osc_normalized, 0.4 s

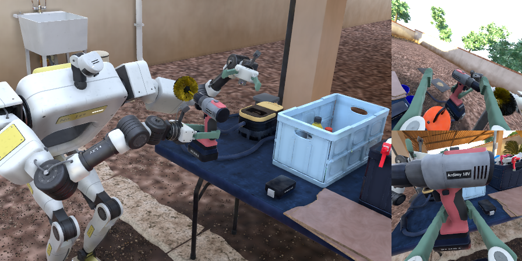R 654 264 239, 14 96 -24, 99 -15 -1, 43. L 616 461 388, 54 -84 9, -83 -50 25, 124. Camera 1586 -753 849, -64 65 -40, 70 72 4

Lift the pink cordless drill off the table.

[0.013, -0.180, 0.199, -0.003, 0.080, 0.053, 0.46, 0.059, -0.137, -0.068, -0.016, -0.238, -0.327, -1.00]
